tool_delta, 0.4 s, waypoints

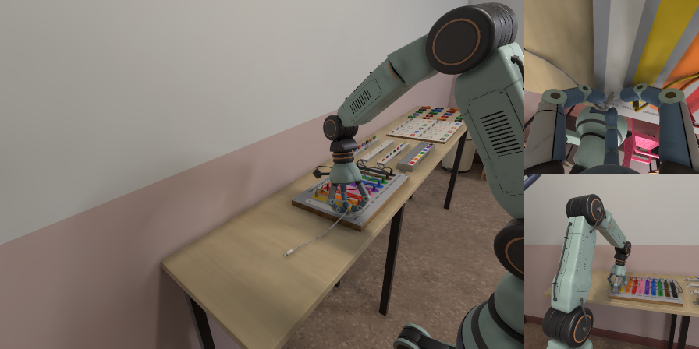R 216 460 675, 4 96 -29, 92 7 38, 24, tips 0 -19 132, 19 11 134, -16 9 132. Base. Camera 495, -4 42 91, 100 9 0

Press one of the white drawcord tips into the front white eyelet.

R497497496495532520498t500500500i496498499m500500500 B500500500
